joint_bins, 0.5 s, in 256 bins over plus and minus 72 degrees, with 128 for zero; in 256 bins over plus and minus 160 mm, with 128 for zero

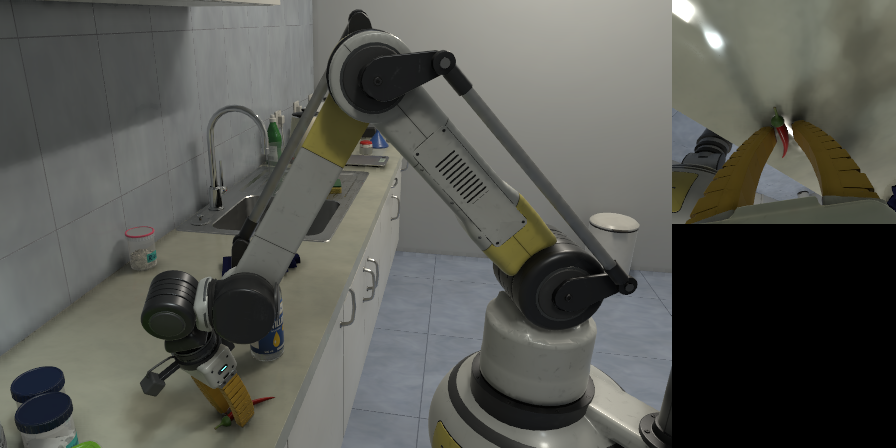R joints 29 43 151 -16 104 131, 397 -285 9, -34 -12 -93, 31 -95 0, 26. Torso joints 82. Camera 653 420 618, -51 -79 -35, -84 54 0

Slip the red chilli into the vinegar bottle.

128 128 128 128 128 128 23 128
